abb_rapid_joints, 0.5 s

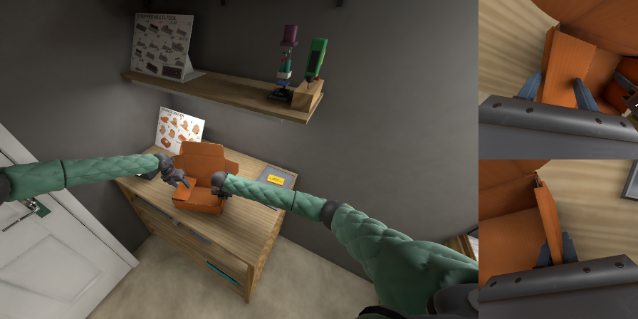R joints 43 24 -69 90 32 -84 78, 770 -30 21, 25 -8 -96, -31 -95 0, 16. L joints 77 40 -108 85 92 -49 26, 832 194 88, 5 -28 -96, -30 -92 25, 59. Torso joints 945. Base. Camera 148 -10 852, 74 -12 -66, -16 -99 0
T_ROB_R: MoveAbsJ [42.8,23.5,-69.0,89.8,32.3,-84.3,77.8], vmax, fine, tool0;
T_ROB_R: g_MoveTo 15.7;
T_ROB_L: MoveAbsJ [77.1,39.8,-108.1,85.3,91.8,-49.1,26.1], vmax, fine, tool0;
T_ROB_L: g_MoveTo 59.0;
Set_torso [944.8];
Set_base [0.0,0.0,0.0];

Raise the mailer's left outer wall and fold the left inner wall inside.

T_ROB_R: MoveAbsJ [42.3,23.7,-69.7,89.7,30.6,-83.1,78.1], vmax, fine, tool0;
T_ROB_R: g_MoveTo 14.9;
T_ROB_L: MoveAbsJ [78.5,37.7,-111.4,85.8,83.8,-50.5,33.1], vmax, fine, tool0;
T_ROB_L: g_MoveTo 42.5;
Set_torso [943.9];
Set_base [0.0,-0.1,0.0];
